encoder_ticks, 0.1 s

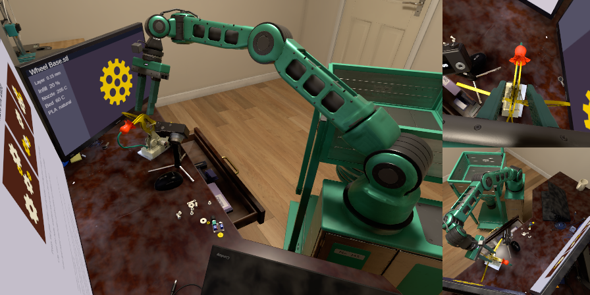R joints 117 57 21 42 -55 78 144, 179 -833 194, 42 -11 -90, -25 -97 0, 45. Camera 879 -319 651, -76 -25 -61, -31 95 -1
3375,2700,2282,2521,1422,2939,3683,45

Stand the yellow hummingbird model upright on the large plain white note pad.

3401,2707,2382,2464,1464,3041,3678,45
